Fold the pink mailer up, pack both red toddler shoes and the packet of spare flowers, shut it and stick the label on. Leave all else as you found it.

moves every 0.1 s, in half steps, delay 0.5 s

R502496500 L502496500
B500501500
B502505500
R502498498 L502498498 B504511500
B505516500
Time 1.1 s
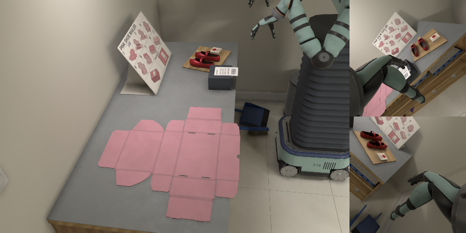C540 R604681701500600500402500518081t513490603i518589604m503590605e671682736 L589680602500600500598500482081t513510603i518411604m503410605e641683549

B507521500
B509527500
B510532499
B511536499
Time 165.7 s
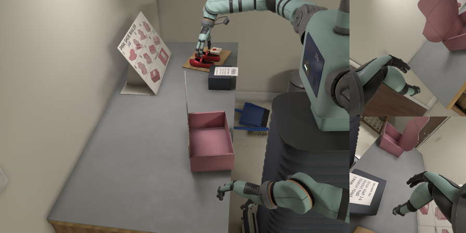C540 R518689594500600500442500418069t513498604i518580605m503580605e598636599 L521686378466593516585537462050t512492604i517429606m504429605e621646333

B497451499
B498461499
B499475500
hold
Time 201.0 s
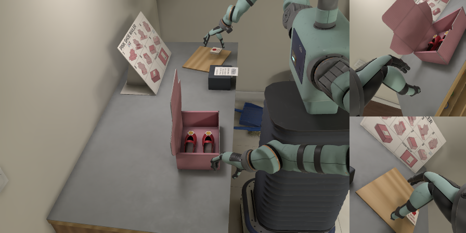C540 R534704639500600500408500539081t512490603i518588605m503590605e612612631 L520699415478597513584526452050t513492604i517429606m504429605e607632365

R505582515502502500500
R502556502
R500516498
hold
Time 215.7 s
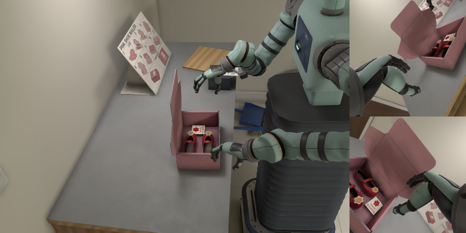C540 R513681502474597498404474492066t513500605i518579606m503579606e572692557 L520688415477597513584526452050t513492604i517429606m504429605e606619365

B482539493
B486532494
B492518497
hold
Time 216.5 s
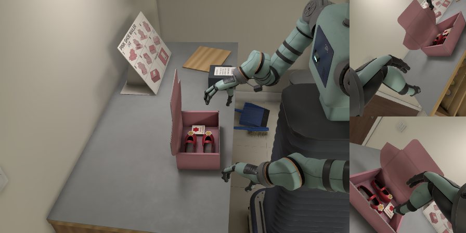C540 R522681480474597500404474495066t513500605i518579606m503579606e582692536 L527688393477596515582527450050t513492604i517429606m504429605e611620344

hold
R502496498
hold
hold
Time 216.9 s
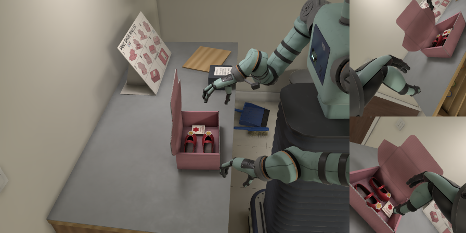C540 R520682485474597498403474495066t513500605i518579606m503579606e581692536 L525687397478597513583526450050t513492604i517429606m504429605e611619344

R496494507500500502500i500501500 L500496510500500502500
R475472511500504512500t500506500i500495500m500494500e461474531 L496502538506498511500
R451448519500506522500t500511500i500490500m500489500e428446561 L491508574512496523500
R443436519499506526500t500511500i500490500m500488500e424430562 L485506595515496527500
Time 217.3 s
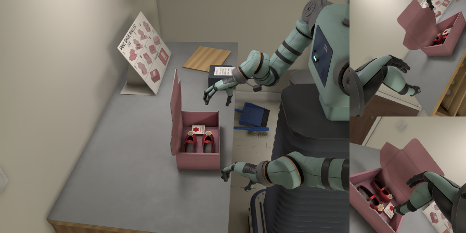C540 R521681482474597499404474495066t513500605i518579606m503579606e581692536 L526688395478596514583526450050t513492604i517429606m504429605e611619344

R448430516497506524500t500511500i500490500m500488500e439436539 L482504600517496528500
R456422507498506522500t500509500i500491500m500495500e454450505 L484504601516496530500
R462418494500504520500t500503500i500495500m500495500e458456483 L486504601514496529500
R466414487500502520500t500503500i500496500e456446485 L486504597515496527500
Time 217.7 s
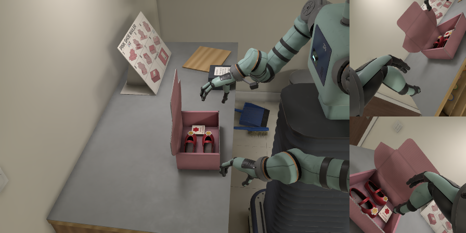C540 R516677485468595499405468497062t513502605i518577606m503577606e578689539 L525689402472595516581532452050t513492604i517429606m504429605e613627343

R464418487500502518500i500497499m500497499e457440489 L485506595517496528500
R447438491500502512500t500509498i500492498m500495498e462440496 L485508595514496529500
R431462498t500502500i500498500m500499500e469444504 L484508597514496529500
R442490503i500501500e482464509 L485510593515496527500
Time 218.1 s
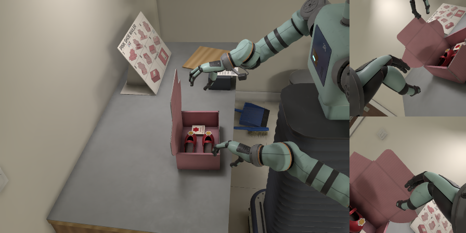C540 R504661486452588501412452501037t513515605i518565606m503565606e564676547 L520690423452584525573554459050t513492604i517429606m504429605e615668355

R467514503t500497501m500502501e496486511 L488514581512498523500
R487514503t500498500i500502500 L496528550507500514500
L503540517503500505500
L504538499
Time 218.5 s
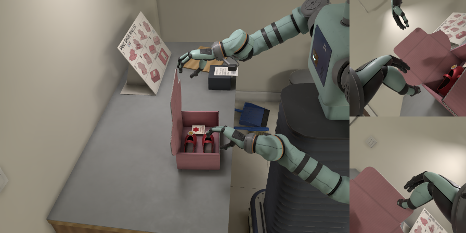C540 R490646484443582502418443503026t513520604i518558605m503560604e553660544 L515692448432566533559575470050t513492604i517429606m504429605e617697387

L503530496
L500524498
L500518500
R502498502 L502510502
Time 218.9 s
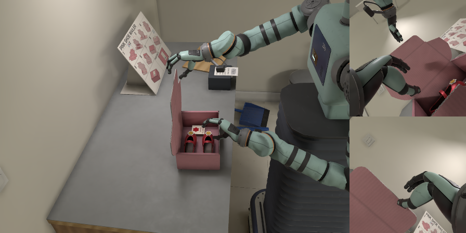C540 R485648484443582502418443503031t513517605i518561605m503562605e552658546 L512697459425556536550583475050t513492604i517429606m504429605e619702401

hold
hold
hold
hold
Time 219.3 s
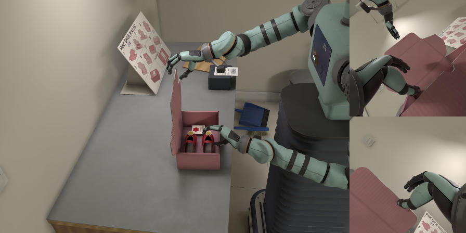C540 R485648484443582501418443503032t513517604i518561605m503562605e552658546 L513704459425556536550583476050t513492604i517429606m504429605e621702403

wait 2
R502498498 Lt501502500
hold
R504496501
Lt501503500
hold
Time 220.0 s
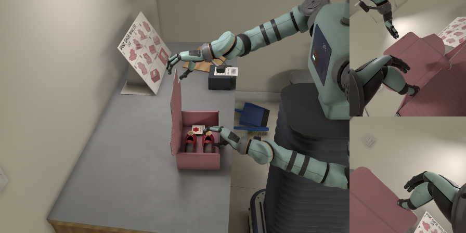C540 R485648484443582501418443503032t513517604i518561605m503562605e552658546 L513705459425556536550583476049t512491604i517429606m504429605e621702403

R502508500t500505500i500496500m500495500
R500526500
R500538500t500505500i500496500m500495500 Lt501503500
R500540500t500504500i500496500m500494500
R502530500t500504500i500496500m500495500
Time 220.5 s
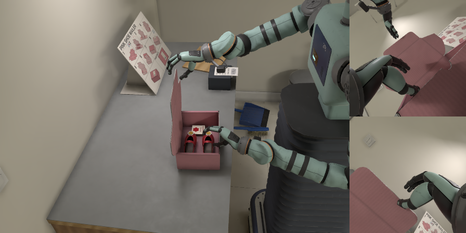C540 R486648484443582501418443503032t513517604i518561605m503562605e553659546 L513705459425556536550583476049t513491605i517429606m504429605e621702403

Rt500504500i500496500m500494500 Lt501503500
R502500500t500504500i500496500m500494500
Rt500504500i500496500m500494500
Rt500504500i500495500m500494499 Lt501504500
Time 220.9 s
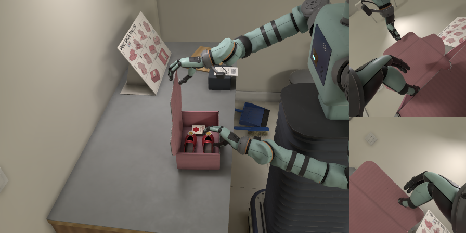C540 R485655483443582502418443503023t513522604i518557605m503557605e554661546 L513705459425556536550583476049t513491605i517429606m504429605e621702403

Rt500504500i500495500m500494499
Rt500504500i500495500m500494500
Rt499504500i500495500
R514498501500498502500t499500500i500497500m500499500 Lt501503499
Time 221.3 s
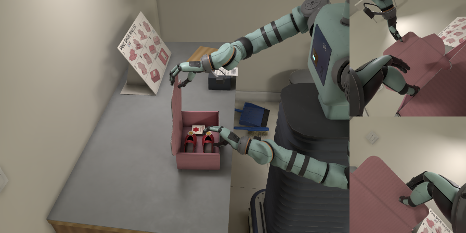C540 R485658483443582501418443503013t513526604i518553605m503550606e555663547 L513705459425556536550583475050t513492605i517429606m504429605e621702403

R531500498501498506500t500506498i500496498m500498498e507512507
R541504498500500510500t501513495i499493496m500497497e511520506
R546506497500502512500t502517493i499491496m500495497e515524505 Lt501504500
R541508498500502518500i499493497
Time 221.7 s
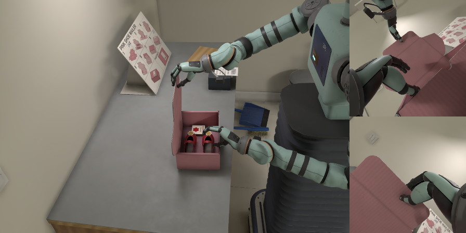C540 R485658483443582501418443503004t513530605i518548606m503544606e555663547 L513705459425556536550583475050t512492605i517429606m504429605e621702403

R535516497500500529500t501514495i500492497m501494497
R531524498501500535500m501493497 Lt501504500
R525530499501500537500t501512496
R516538499501500535500i499491496m501492496
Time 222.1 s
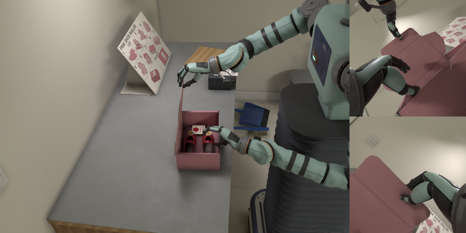C540 R493659482438578501422438502000t513533604i517545604m503544605e557667549 L513705459426556536550583475049t513491604i517429606m504429605e621702403

R508544500503500535500e511510515
R496550501503500537500t501509496m501492496e508508510 L498500500
R485554503501500535500e508512500 Lt500503500
R481554502501500535500e508514491
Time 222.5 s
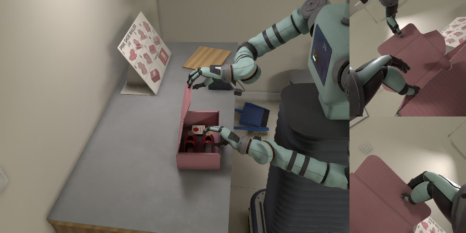C540 R499662482420560502440420502000t513536603i518547605m503545606e562672552 L513705459425556536550583475050t513492604i517429606m504429605e621702403

R481550502501500535500 Lt499502500
R479546504501500535500t501512495i499492497m500492496
R477546503501500535500
R479536502501498527500
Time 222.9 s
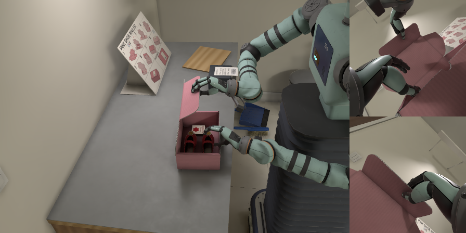C540 R501669482408538502462408501000t513537602i518548605m504547607e564674554 L513704459425556536550583476051t514493604i517429606m504429605e621702403

R489520502
R494510501500500498500
R496508501 Lt499502500
hold
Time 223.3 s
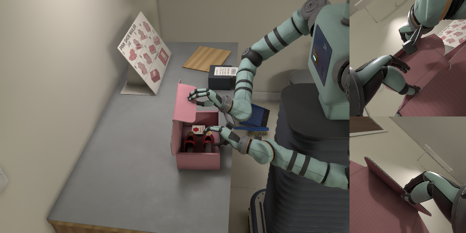C540 R496679482400507503493400501001t513534603i518547605m504549607e566678548 L513705459425556536551583476050t513492605i517429606m504429605e621702403

hold
R512492500498500479500t501509497i500492498m500491497 Lt499499500i500502500m500503500
R533478499499500465500t500503499i500497499m500497499e500492541 Lt499496500i500504500m500505500
R549474500499498465500t500499500i500501500m500501500 Lt499496500i500504500
